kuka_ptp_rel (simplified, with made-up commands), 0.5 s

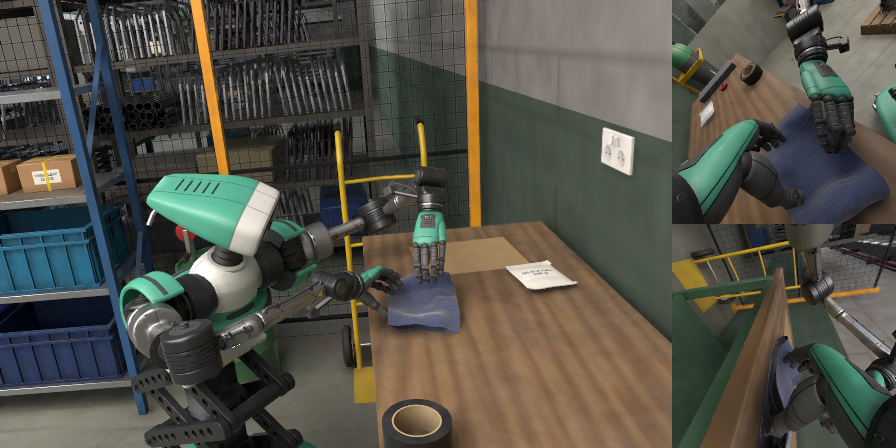R joints 123 22 -90 109 100 -24 -49, 478 205 25, 49 54 -69, -55 80 24, 89, tips 15 -5 124, 21 99 126, 4 99 125, -13 99 121, -27 99 105. L joints 128 68 -73 95 117 -93 -30, 529 276 97, -4 9 -100, -40 91 9, 75, tips 15 -2 125, 21 -92 126, 4 -91 125, -13 -92 121, -28 -93 108. Torso joints 65. Camera 1200 -800 642, -62 72 -31, 77 63 -10

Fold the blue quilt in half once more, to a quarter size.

R: PTP_REL {A1 -0.06, A2 0.03, A3 0.03, A4 -0.02, A5 0.06, A6 -0.02, A7 -0.10}
R: GRIP(91.7)
R: SET_thumb({thumb_x 1.5, thumb_y 0.0, thumb_z -0.3})
L: PTP_REL {A1 0.60, A2 2.63, A3 1.00, A4 -2.46, A5 -2.39, A6 -6.79, A7 -2.00}
